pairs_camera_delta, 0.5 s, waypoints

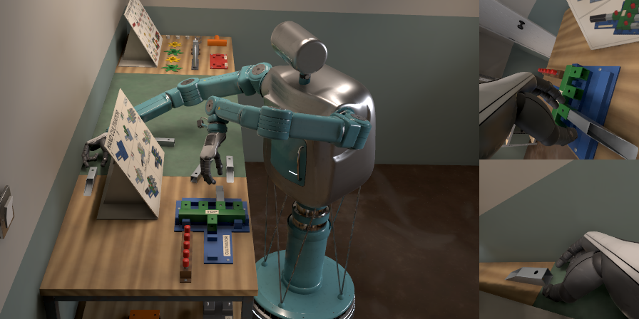R -514 16 2131, 9 83 -55, -99 4 -9, 23, tips 15 20 125, 15 74 126, 6 44 74. L -78 53 1935, 23 90 37, 40 -43 81, 47, tips 15 -15 124, 24 -78 125, 7 -78 125. Base. Camera 1137, 5 -86 -50

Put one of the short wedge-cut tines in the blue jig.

R: position x=+0 y=+20 z=-24 rotation rx=+0.0 ry=+0.2 rz=+0.2 grip=-1 thumb thumb_x=+0 thumb_y=+0 thumb_z=+0 index index_x=+0 index_y=+0 index_z=+0 middle middle_x=+0 middle_y=+0 middle_z=+0 | L: position x=+0 y=+0 z=+0 grip=+1 thumb thumb_x=+0 thumb_y=+0 thumb_z=+0 index index_x=+0 index_y=+0 index_z=+0 middle middle_x=+0 middle_y=+0 middle_z=+0 | base forward=+0 left=+0 turn_left=+0.0
